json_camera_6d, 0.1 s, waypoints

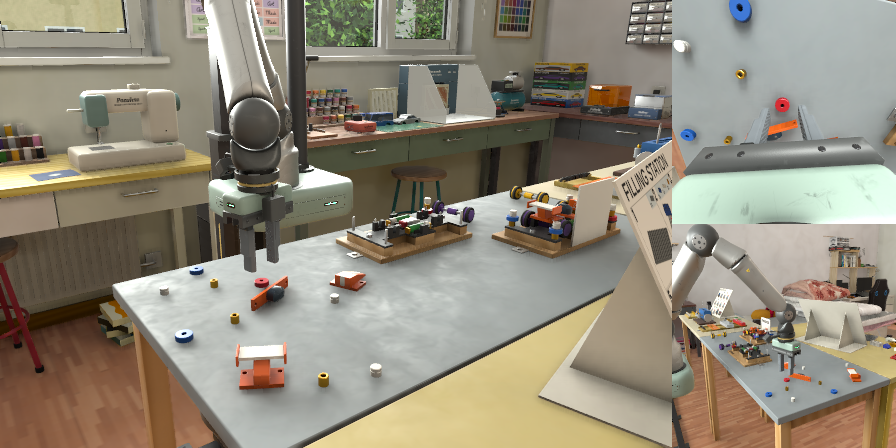R -123 59 878, 0 95 32, 63 -25 74, 40. Camera 373, 0 -95 -31
{"arm": {"position": [-0.123, 0.059, 0.878], "rotation": [-0.776, -0.198, 0.599, 0.631, -0.248, 0.736], "gripper": 0.040}}

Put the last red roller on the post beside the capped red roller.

{"arm": {"position": [-0.125, 0.062, 0.876], "rotation": [-0.775, -0.196, 0.601, 0.632, -0.239, 0.737], "gripper": 0.040}}
